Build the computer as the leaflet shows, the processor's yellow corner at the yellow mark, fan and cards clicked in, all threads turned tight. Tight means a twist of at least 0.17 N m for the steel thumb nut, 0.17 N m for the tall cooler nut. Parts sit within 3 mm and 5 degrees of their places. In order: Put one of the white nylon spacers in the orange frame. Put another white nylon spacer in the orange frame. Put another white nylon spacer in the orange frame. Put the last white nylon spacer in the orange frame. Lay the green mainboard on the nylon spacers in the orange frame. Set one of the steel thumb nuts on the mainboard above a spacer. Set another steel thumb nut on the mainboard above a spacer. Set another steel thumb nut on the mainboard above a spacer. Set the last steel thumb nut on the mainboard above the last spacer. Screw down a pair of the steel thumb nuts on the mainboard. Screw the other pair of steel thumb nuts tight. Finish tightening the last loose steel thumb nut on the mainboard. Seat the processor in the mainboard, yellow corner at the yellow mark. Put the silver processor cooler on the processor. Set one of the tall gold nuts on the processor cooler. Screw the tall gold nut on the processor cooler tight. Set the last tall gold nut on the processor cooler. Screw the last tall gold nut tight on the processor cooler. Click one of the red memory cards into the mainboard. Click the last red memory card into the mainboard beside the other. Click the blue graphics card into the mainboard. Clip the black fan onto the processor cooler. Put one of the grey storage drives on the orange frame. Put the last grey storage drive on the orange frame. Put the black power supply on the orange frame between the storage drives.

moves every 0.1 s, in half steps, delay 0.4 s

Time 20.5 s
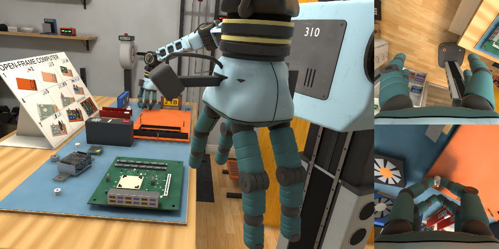C521 R455588544485598490556500417008t519489631i519513630m481507628r481496628e525504515 L517537309500600500465500594112t519566631i519434631m481434631r481566631e584493273

Rt500497500i500503500m500503500r500497500
Rt500495500i500504500m500505500r500495500
Rt500491500i500508500m500507501r500490501
Ri500505500m500508502r500490502
Ri500501500r500491502
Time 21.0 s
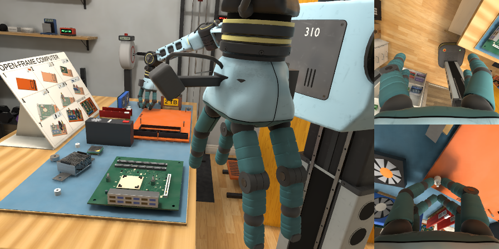C521 R455588544485598491556501417010t519488631i519515631m481508629r481494629e525504515 L517537309500600500465500594112t519566631i519434631m481434631r481566631e584493273

Rm500505502
Rt500501500m500503501
Rt500501500
hold
R502494500m500501500r500498500
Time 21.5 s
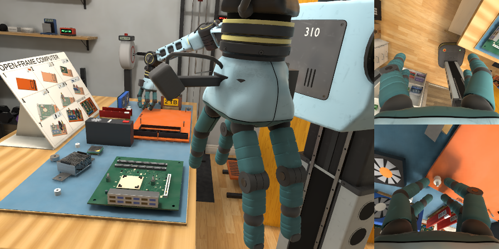C521 R455588544485598491556501417025t519479631i519521631m481517630r481483630e525504515 L517537309500600500465500594112t519566631i519434631m481434631r481566631e584493273

R502470500i500501500
R502438498
R502406496500498500500
R499388486500494498500
R487398457502484498500
R475422424502472496500
R465454394504464496500
